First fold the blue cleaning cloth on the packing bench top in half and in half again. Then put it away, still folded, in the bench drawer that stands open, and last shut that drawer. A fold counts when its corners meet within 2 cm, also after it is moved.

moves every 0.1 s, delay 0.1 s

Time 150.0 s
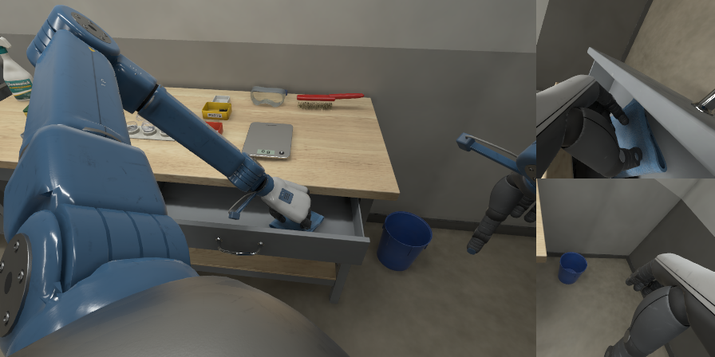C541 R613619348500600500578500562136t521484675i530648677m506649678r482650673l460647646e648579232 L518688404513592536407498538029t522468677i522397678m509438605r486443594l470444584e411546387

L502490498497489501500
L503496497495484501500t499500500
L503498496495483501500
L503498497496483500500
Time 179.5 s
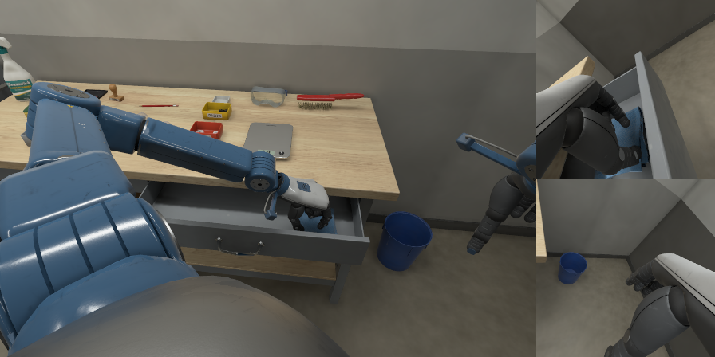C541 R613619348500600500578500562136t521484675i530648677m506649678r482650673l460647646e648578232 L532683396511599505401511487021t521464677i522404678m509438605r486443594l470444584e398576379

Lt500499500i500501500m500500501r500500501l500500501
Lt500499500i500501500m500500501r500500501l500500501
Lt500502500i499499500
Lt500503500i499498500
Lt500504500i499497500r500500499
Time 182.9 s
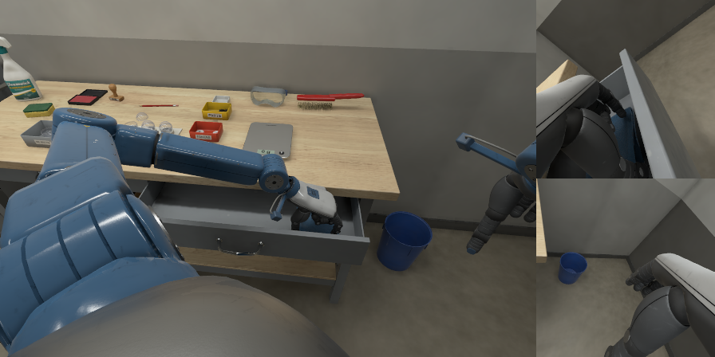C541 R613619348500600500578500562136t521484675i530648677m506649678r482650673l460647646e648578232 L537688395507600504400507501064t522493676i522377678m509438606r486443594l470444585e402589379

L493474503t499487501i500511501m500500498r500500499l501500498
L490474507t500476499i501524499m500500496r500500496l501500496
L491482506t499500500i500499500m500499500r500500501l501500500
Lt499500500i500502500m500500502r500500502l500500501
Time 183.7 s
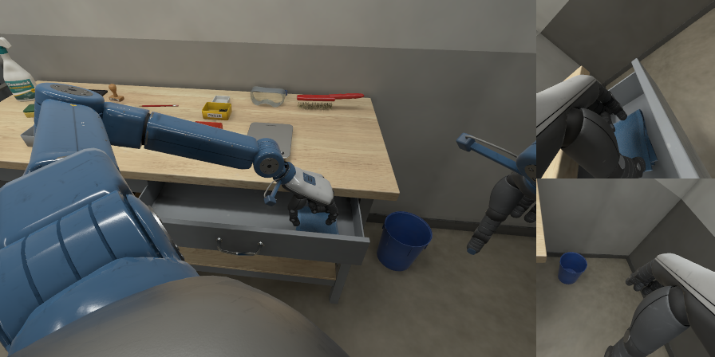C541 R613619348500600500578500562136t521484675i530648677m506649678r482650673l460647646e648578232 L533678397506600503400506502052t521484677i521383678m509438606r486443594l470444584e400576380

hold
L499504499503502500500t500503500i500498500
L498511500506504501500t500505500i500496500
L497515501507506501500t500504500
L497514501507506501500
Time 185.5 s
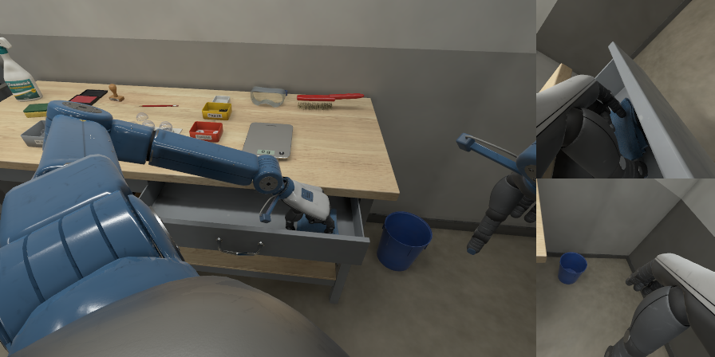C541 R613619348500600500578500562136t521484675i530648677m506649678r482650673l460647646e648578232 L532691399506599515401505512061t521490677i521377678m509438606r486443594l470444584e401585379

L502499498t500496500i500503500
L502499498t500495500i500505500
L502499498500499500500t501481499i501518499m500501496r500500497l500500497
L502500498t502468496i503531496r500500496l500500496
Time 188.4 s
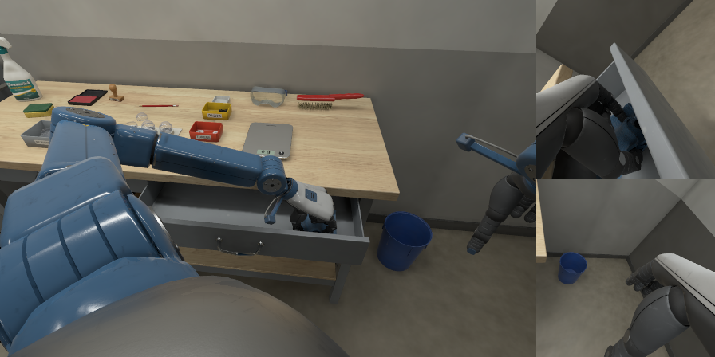C541 R613619348500600500578500562136t521484675i530648677m506649678r482650673l460647646e648578232 L535691398506599515401504510030t522468675i522394677m509439601r486443590l470444581e402588379

Lt499516502i499488501m500499505r500500503
Lt499513500i499488500r500500503l500500503
Lt500506500i500492500
Li500495500l500500501
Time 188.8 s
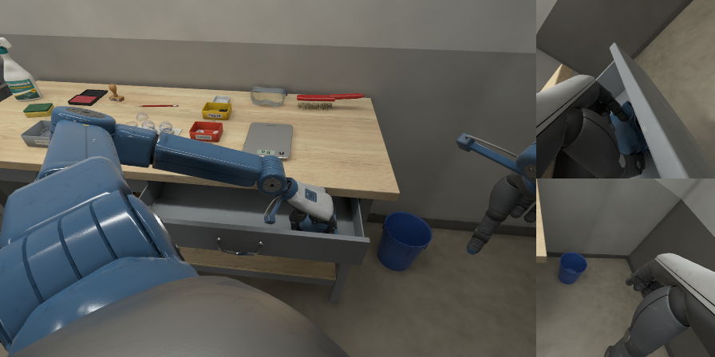C541 R613619348500600500578500562136t521484675i530648677m506649678r482650673l460647646e648578232 L535691398506599515401504510050t521482677i521384678m509438606r486443594l470444584e402588379

Lt500501500
hold
Li501498500
Lt500501500
Li501499500
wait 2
Lt500501500
hold
Lt500501500
Lt500501500
L499498498t500502500i500498500
L499495498t500502500
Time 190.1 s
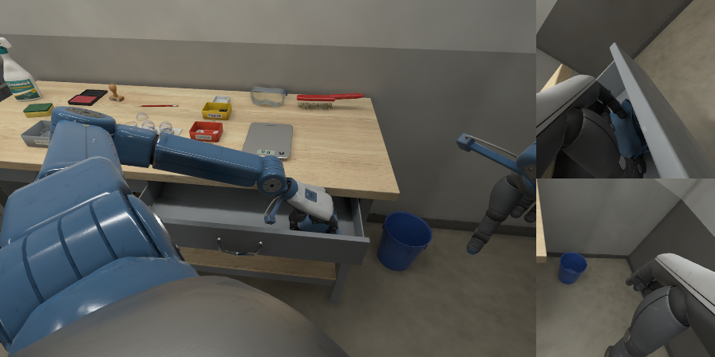C541 R613619348500600500578500562136t521484675i530648677m506649678r482650673l460647646e648578232 L535691398506599515401504510054t521485676i522381678m509438606r486443594l470444585e402588379

L500490499500500500500t500502500i500498500
L500482500498498500500t500503500i500497500
L499475499496497500500t500502500i500498500
L497471497494496500500i500499500
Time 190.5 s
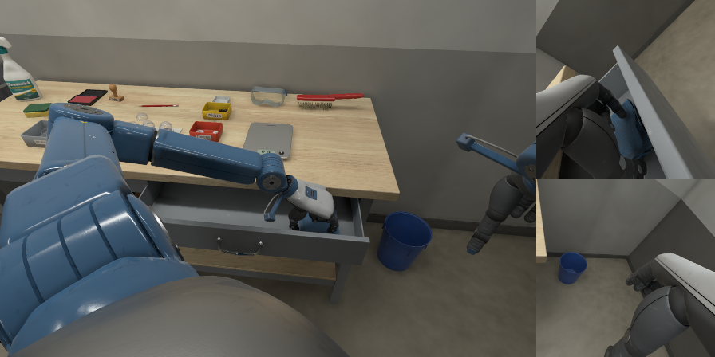C541 R613619348500600500578500562136t521484675i530648677m506649678r482650673l460647646e648578232 L534687398506599514401505509058t521487676i522378678m509438606r486443594l470444585e401585379

L495473496494496500500i500501500
L497483497496497500500
hold
hold
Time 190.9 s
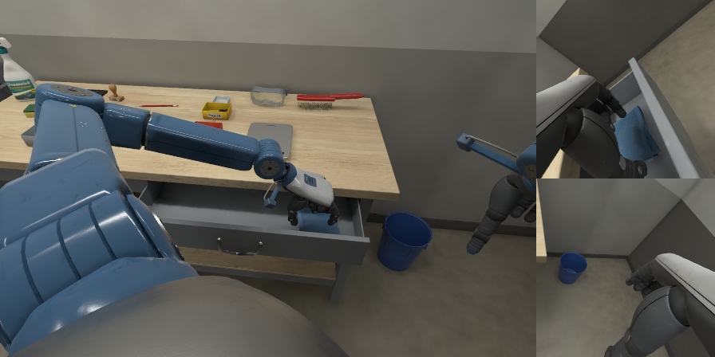C541 R613619348500600500578500562136t521484675i530648677m506649678r482650673l460647646e648578232 L533678397505600508400505504059t521489676i521378678m509438606r486443594l470444585e400576380

hold
L486496500
L472494502
L464493503
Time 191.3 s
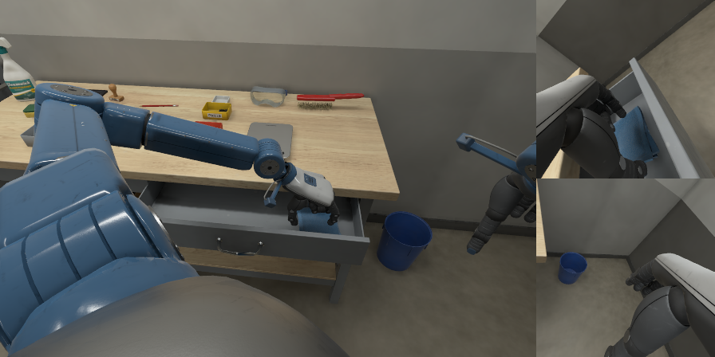C541 R613619348500600500578500562136t521484675i530648677m506649678r482650673l460647646e648578232 L530677397505600507400505504059t521489676i522378678m509438606r486443594l470444585e398568380

L465494502
L465495503
L468495503
L479496502
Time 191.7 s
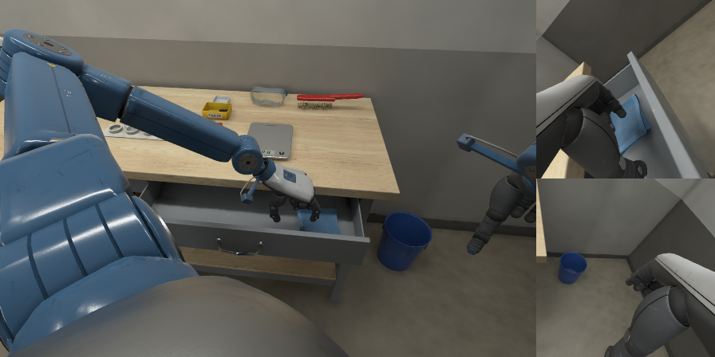C541 R613619348500600500578500562136t521484675i530648677m506649678r482650673l460647646e648578232 L518676399506600507400506504059t521489676i522378678m509438606r486443594l470444585e397551380

hold
hold
hold
R500499498 L517501496500502497500
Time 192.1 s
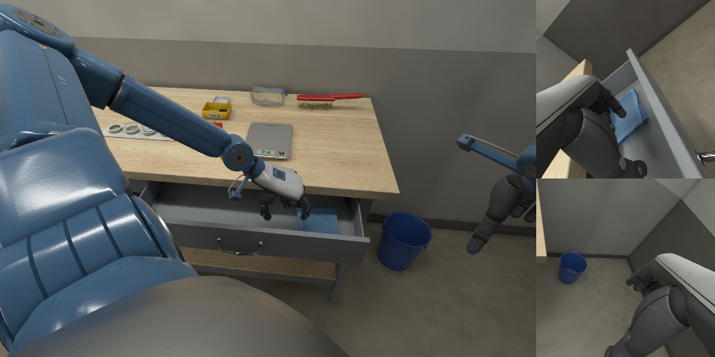C541 R613619348500600500578500562136t521484675i530648677m506649678r482650673l460647646e648578232 L512675400506600507400505504059t521489676i522378678m509438606r486443594l470444585e397545379

L534503493499503492500
L544505491499503490500
R500499499 L541506493499502490500
L532510494500501493500
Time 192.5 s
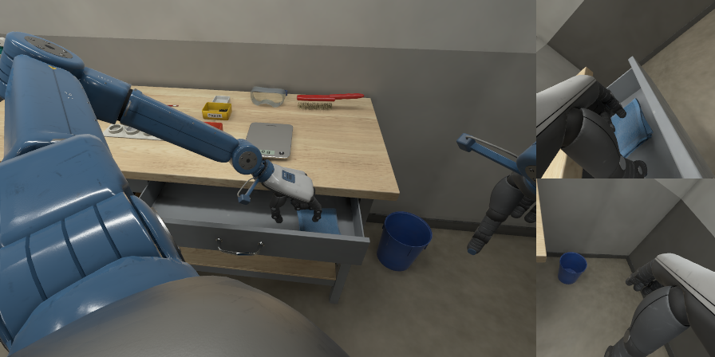C541 R613619348500600500578500562136t521484675i530648677m506649678r482650673l460647646e648578232 L523676398514599505401513507059t521489676i522378678m509438606r486443594l470444585e397558380

L520514496500501496500
L512515496
L508514498
L505511498
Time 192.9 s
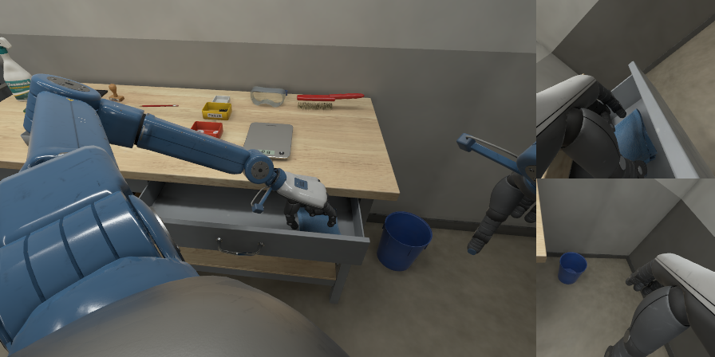C541 R613619348500600500578500562136t521484675i530648677m506649678r482650673l460647646e648578232 L534682397520598504402520508059t521489676i522378678m509438606r486443594l470444585e398574380

L503509498
L502507499
L503508498
L503508498
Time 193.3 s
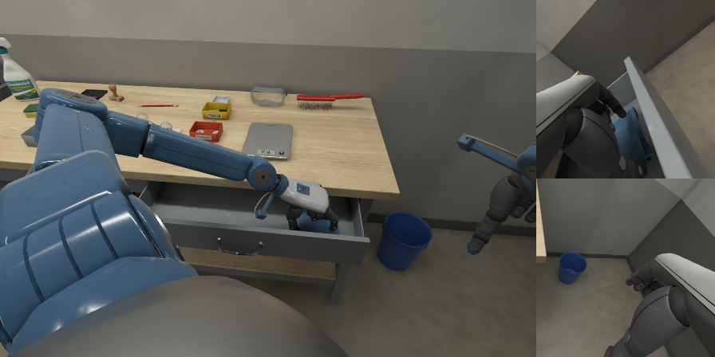C541 R613619348500600500578500562136t521484675i530648677m506649678r482650673l460647646e648578232 L535687396520598504402520508059t521489676i522378678m509438606r486443594l470444585e399580380

L502507498
L501504499
L500499499
L498493499
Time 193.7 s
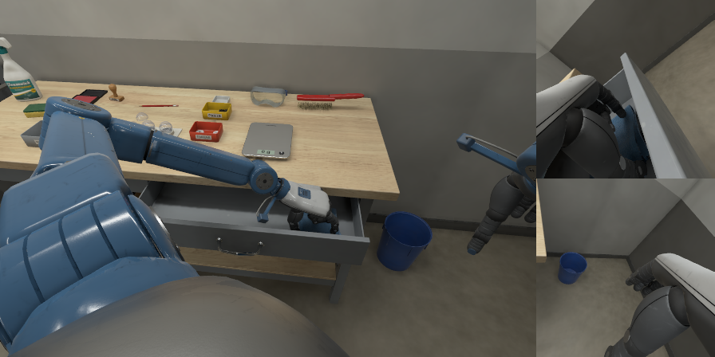C541 R613619348500600500578500562136t521484675i530648677m506649678r482650673l460647646e648578232 L536690396520598504402520508059t521489676i522378678m509438606r486443594l470444585e400583379

L497487499
L496481499501499502500
L495479499501498505500
L497477498500497509500
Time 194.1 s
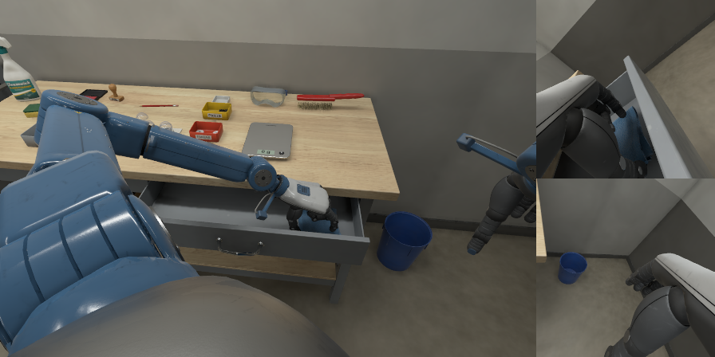C541 R613619348500600500578500562136t521484675i530648677m506649678r482650673l460647646e648578232 L535686396520598505402519508059t521489676i522378678m509438606r486443594l470444585e399579380

L498478499500496513500
L499484500501497510500
hold
hold
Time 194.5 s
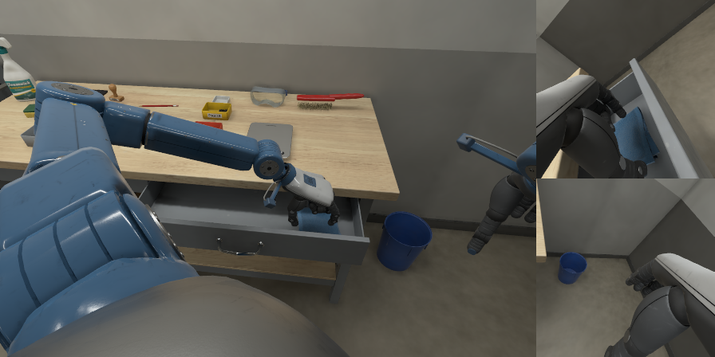C541 R613619348500600500578500562136t521484675i530648677m506649678r482650673l460647646e648578232 L533678397505600507400505503059t521489676i522378678m509438606r486443594l470444585e400576381

hold
L490482501499501499500t500503500i500497500
L480466503499502498500t500507500i500494500
L473460505499502497500t500510500i500491500
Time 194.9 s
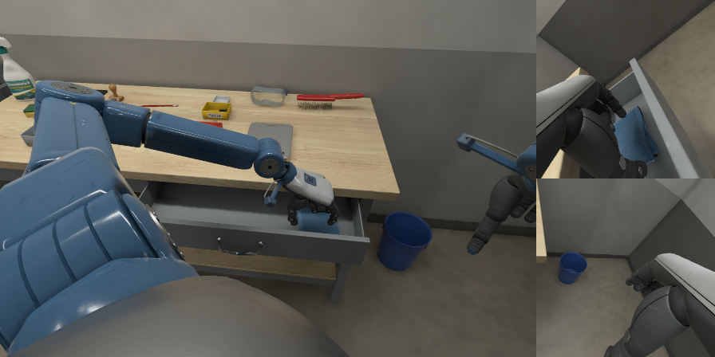C541 R613619348500600500578500562136t521484675i530648677m506649678r482650673l460647646e648578232 L531674397506600506400506504061t521490676i521376678m509438606r486443594l470444585e398565380

L471467503499503497500t500511500i500489500e490447492
L470474504498503497500t500510500i500490500e487460488
L468479504498502497500e483471484
L465484503498502498500
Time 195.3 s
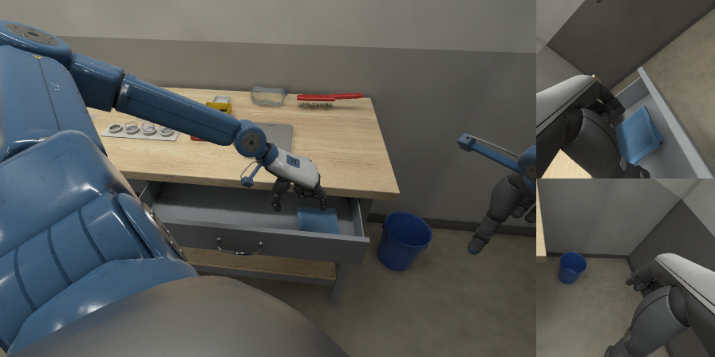C541 R613618348500600500578500562136t521484675i530648677m506649678r482650673l460647646e648578232 L521663399510599505401510507079t521502676i521364678m509438606r486443594l470444585e394548377

L464485503498503498500
L462485503498503498500
L469488503
L484493501499501500500
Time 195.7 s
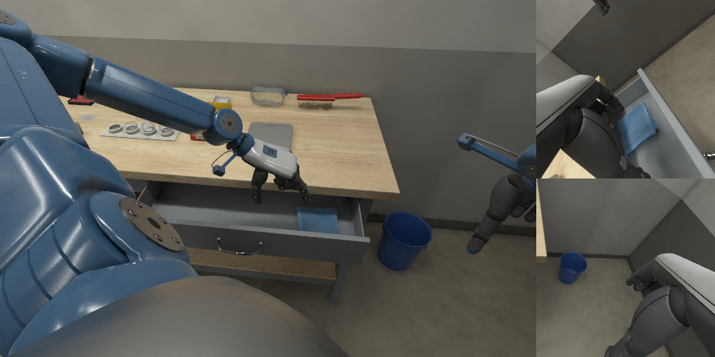C541 R613618348500600500578500562136t521484675i530648677m506649678r482650673l460647646e648578232 L505656401514599502402514511084t521505676i521362678m509438606r486443594l470444585e384537367

L496497499
hold
hold
hold
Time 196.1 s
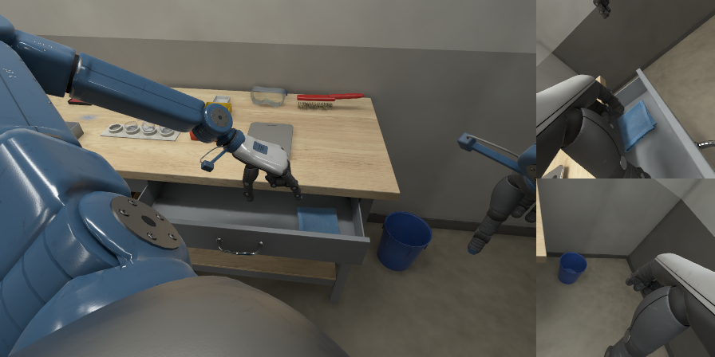C541 R614618348500600500578500562136t521484675i530648677m506649678r482650673l460647646e648578232 L503655401514599502402514511084t521505676i521362678m509438606r486443594l470444585e384537366

hold
L499499499
L499499499
R500499499
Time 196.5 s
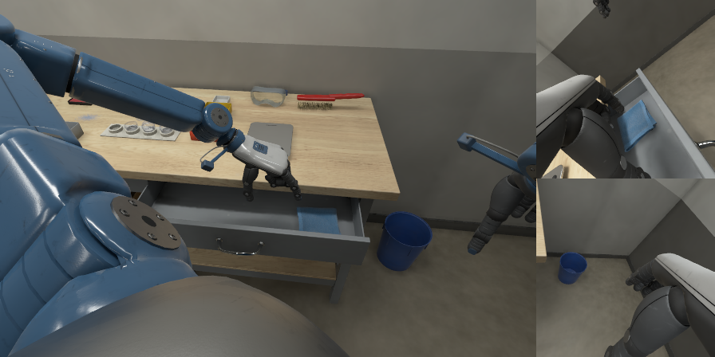C541 R613618348500600500578500562136t521484675i530648677m506649678r482650673l460647646e648578232 L503655401514599502402514511084t521505676i521362678m509438606r486443594l470444585e384537366

hold
hold
L498499482500497496500
L497499466500494493500
L496499458501492492500
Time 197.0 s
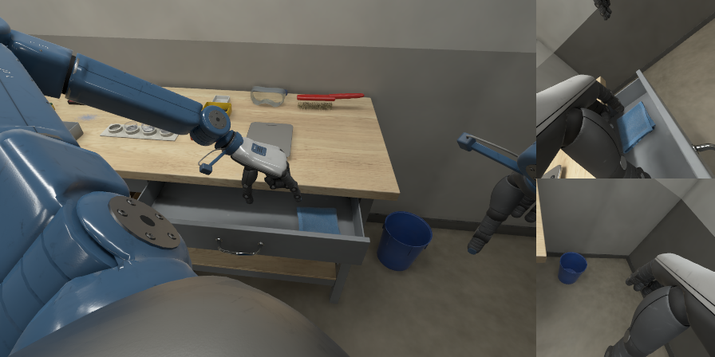C541 R613619348500600500578500562136t521484675i530648677m506649678r482650673l460647646e648578232 L503655397517599501402517508084t521505676i521362678m509438606r486443594l470444585e383537365

L497499463501493492500
L497500469500495493500
L498500472499495494500
L497501473499495494500
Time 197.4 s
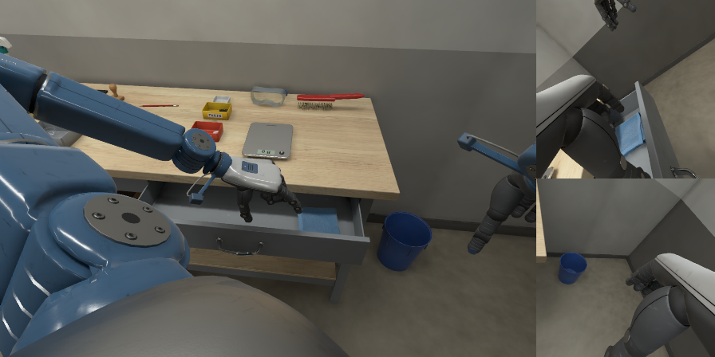C541 R614618348500600500578500562136t521484675i530648677m506649678r482650673l460647646e648578232 L502655384527596505404527499084t521505676i521362678m509438606r486443594l470444585e374538356

L498503475500495495500
L499505479500495495500
L500507481500494495500
L500508482501494495500
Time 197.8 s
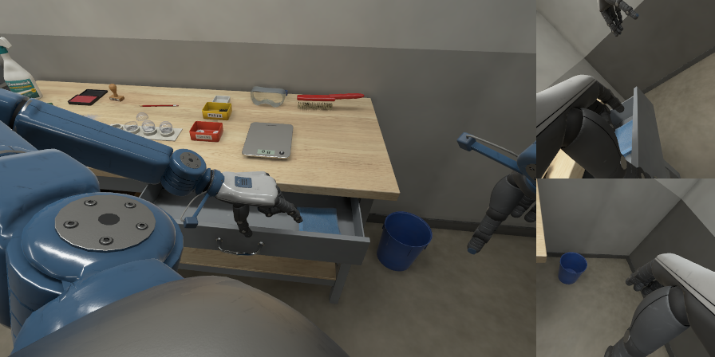C541 R614618348500600500578500562136t521484675i530648677m506649678r482650673l460647646e648578232 L502657375533594507406534492084t521505676i521362678m509438606r486443594l470444585e367546348

L500509483501494495500
L501512487501493496500
L502515490500493496500
L502517491501493496500
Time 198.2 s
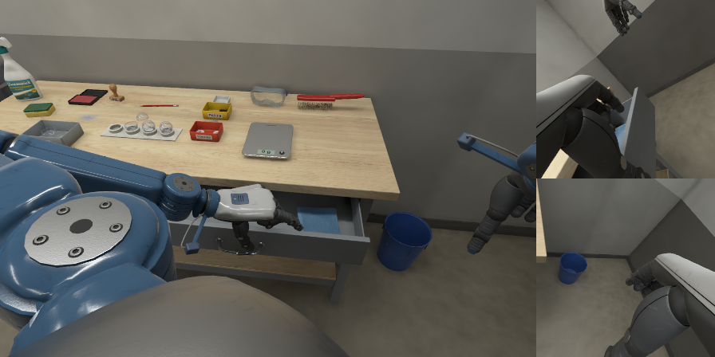C541 R614618348500600500578500562136t521484675i530648677m506649678r482650673l460647646e648578233 L503661370538591512410540483084t521505676i521362678m509438606r486443594l470444585e361559339

L502517492501492496500
L502516492501493497500e498530489
L502513493501494497500e502515501
L499514496501494499500e511492524
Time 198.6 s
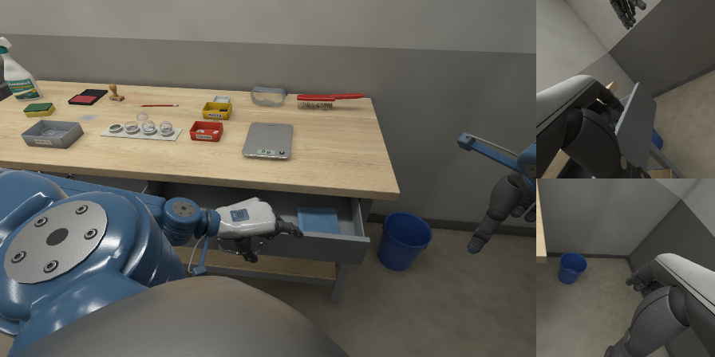C541 R614618348500600500578500562136t521484675i530648677m506649678r482650673l460647646e648578233 L505669367542589518415545474084t521505676i521362678m509438606r486443594l470444585e359575332

L501513496501494498500e524474550
L504511494501495496500e533471561
L506510492501496496500e537480558
L504513492501494497500e542487558
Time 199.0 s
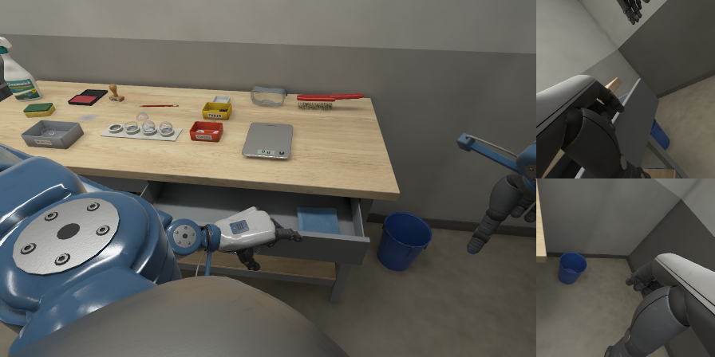C541 R614619348500600500578500562136t521484675i530648677m506649678r482650673l460647646e648578233 L505674365545587522420550468084t521505676i521362678m509438606r486443594l470444585e368566351

L503517492502493497500e551497560
L504519491502492496500e558505560
L505520492502492496500e560515555
L505522492502491497500e563523549
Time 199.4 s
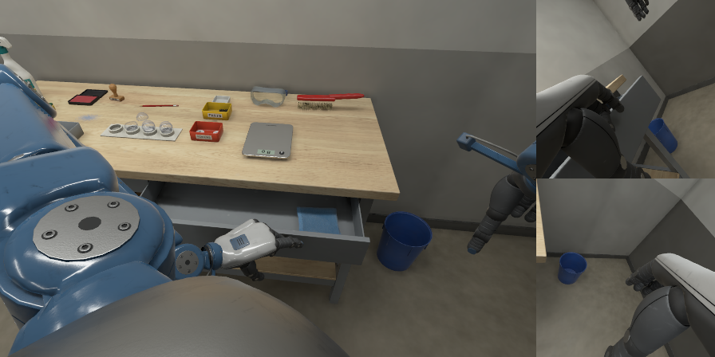C541 R614618348500600500578500562136t521484675i530648677m506649678r482650673l460647646e648578233 L507680363548583528426555461084t521505676i521362678m509438606r486443594l470444585e383565368

L505524492502489497500e563534541
L505524492502488497500
L506524495502487497500e556545523
L509522504503485497500e547545514
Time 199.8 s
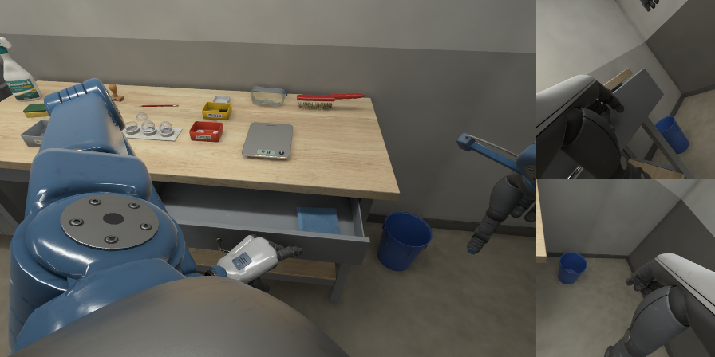C541 R613618348500600500578500562136t521484675i530648677m506649678r482650673l460647646e648578232 L508689361548580536436560452084t521505676i521362678m509438606r486443594l470444585e406577385

L511518512503483498500e535542505
L510514517503483499500e523534500
L510509523503483500500e515527498
L513506533502481500500i497497499e509523496
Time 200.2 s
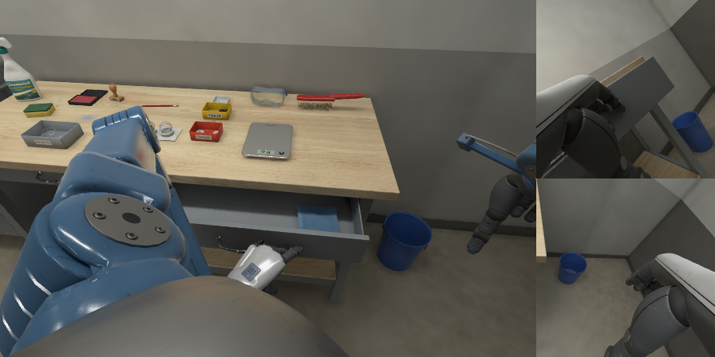C541 R613618348500600500578500562136t521484675i530648677m506649678r482650673l460647646e648578233 L513695368542576550452565441083t521505676i524364679m509438606r486443594l470444585e422596388

L515504540501480500500e510519497
L516503543500479501500i496496499
L516502543501479500500
R500499498 L514500542501481500500i497495499
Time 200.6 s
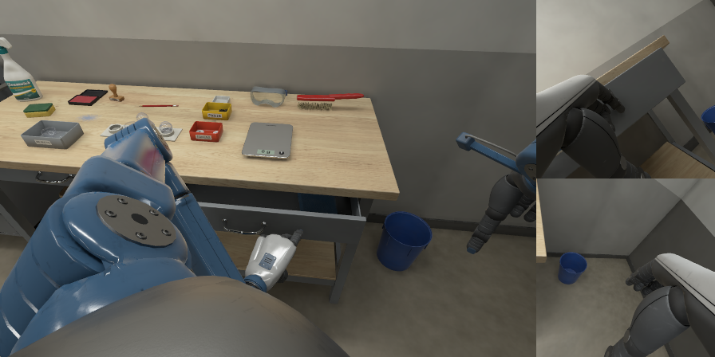C541 R613618348500600500578500562136t521484675i530648677m506649678r482650673l460647646e648578233 L518697382530575559467566433083t521505676i522364679m509438606r486443594l470444585e425601387

L511499541501485500500e509508500
L508498541e498499500
L505499541i498494498
L503498540i499494498
